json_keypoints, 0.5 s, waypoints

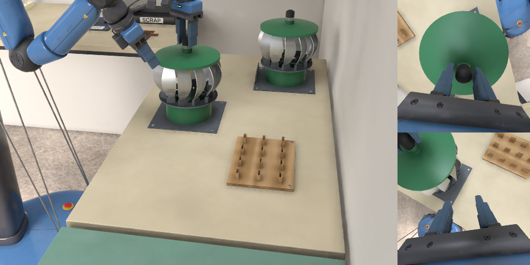R 512 -297 259, 46 21 -86, 42 -91 0, 46. L 616 -136 255, 0 0 -100, -65 76 0, 39. Base. Camera 604 -1564 750, 3 87 -50, 100 -4 -1
{"right": {"points": [457.2, -322.5, 362.5, 498.1, -267.3, 258.7, 525.8, -327.2, 258.8]}, "left": {"points": [615.8, -136.1, 374.8, 596.6, -113.6, 254.8, 635.1, -158.2, 254.8]}, "base": [0.0, 0.0, 0.000]}

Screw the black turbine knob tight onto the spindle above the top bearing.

{"right": {"points": [457.0, -321.9, 362.3, 497.9, -266.8, 258.5, 525.6, -326.7, 258.5]}, "left": {"points": [615.9, -136.7, 375.0, 607.2, -131.7, 255.0, 624.7, -141.4, 255.0]}, "base": [0.2, -0.2, 0.000]}
